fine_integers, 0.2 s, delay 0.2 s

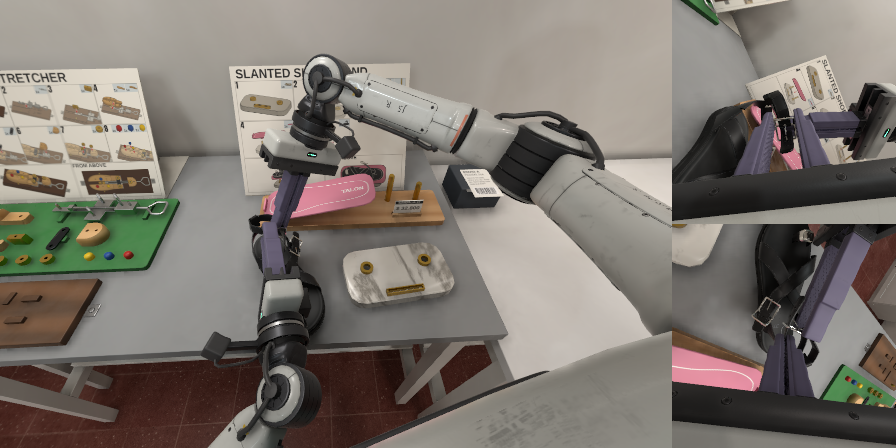R 516 -32 104, -15 44 -88, -19 87 46, 2. L 483 -7 107, 100 -5 -3, 2 -27 96, 28. Head -18 48. Camera 145 -24 492, 64 -21 -74, -31 -95 0
51555,-3227,10410,3329,-29387,-7154,190,48287,-724,10716,14574,10409,13533,2769,-3158,8379

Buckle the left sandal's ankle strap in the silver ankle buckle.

51741,-3296,10352,3076,-29452,-7176,43,48325,-742,10732,14561,10390,13548,1801,-3154,8378
